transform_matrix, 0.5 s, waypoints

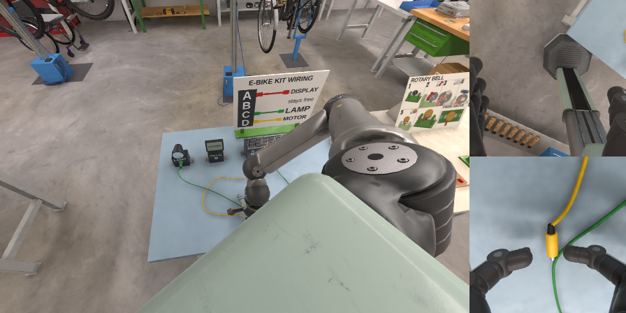R 251 -246 19, 0 0 -100, 93 -37 0, 29, tips 0 -24 129, 23 99 133, 0 23 131, -23 102 130. L 382 250 518, 0 0 -100, 0 -100 0, 126, tips 0 76 145, 23 -74 147, 0 -74 147, -23 -74 147. Base. Head -38 54. Camera 111 -46 762, 46 -37 -81, -62 -78 0
right matrix: 0.366 0.931 -0.003 0.251 0.931 -0.366 -0.001 -0.246 -0.002 -0.002 -1.000 0.019; gripper: 0.029; thumb: 0.000 -0.024 0.129; index: 0.023 0.099 0.133; middle: 0.000 0.023 0.131; ring: -0.023 0.102 0.130
left matrix: 1.000 0.001 -0.002 0.382 0.001 -1.000 0.001 0.250 -0.002 -0.001 -1.000 0.518; gripper: 0.126; thumb: 0.000 0.076 0.145; index: 0.023 -0.074 0.147; middle: 0.000 -0.074 0.147; ring: -0.023 -0.074 0.147
base: 0.000 0.000 0.000
head: -0.671 0.941

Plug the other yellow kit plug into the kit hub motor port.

right matrix: 0.366 0.931 -0.003 0.240 0.931 -0.366 -0.002 -0.240 -0.003 -0.002 -1.000 0.024; gripper: 0.051; thumb: 0.000 -0.035 0.132; index: 0.023 0.103 0.129; middle: 0.000 0.034 0.133; ring: -0.023 0.102 0.129
left matrix: 1.000 0.001 -0.002 0.382 0.001 -1.000 0.001 0.251 -0.002 -0.001 -1.000 0.517
